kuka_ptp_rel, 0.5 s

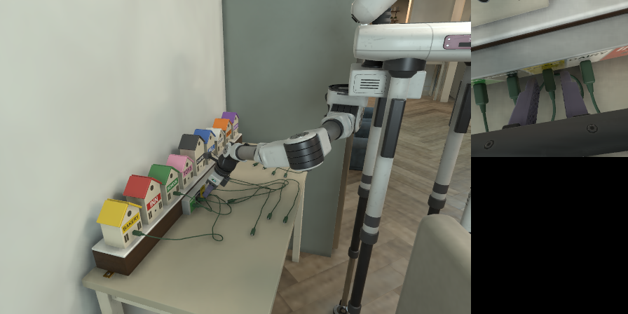R joints -80 91 110 121 -52 -51 -57, 731 146 37, 53 1 -85, 2 -100 0, 28. Torso joints 665. Base. Camera 257 1086 642, 32 -86 -40, -94 -34 -3

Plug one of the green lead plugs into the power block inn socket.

PTP_REL {A1 -5.20, A2 2.36, A3 -3.73, A4 9.88, A5 1.38, A6 -10.33, A7 -13.53}
